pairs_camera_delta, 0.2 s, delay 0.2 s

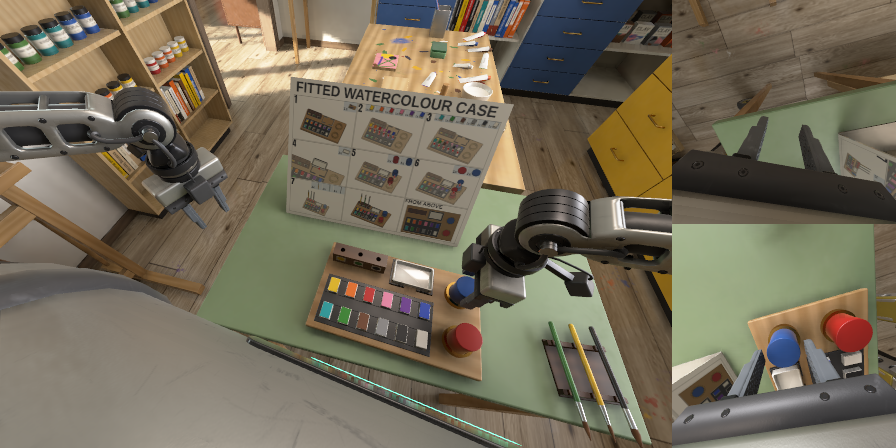R 245 115 456, 0 56 83, -33 78 -53, 55. L -249 -21 498, 0 56 83, 64 -64 43, 44. Base. Head 20 56. Camera 513, 0 -56 -83

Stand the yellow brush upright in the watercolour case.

R: position x=+6 y=-9 z=-20 rotation rx=+0.0 ry=-0.1 rz=+0.1 | L: position x=+0 y=+0 z=+0 | head pan=-0.1 tilt=+0.0
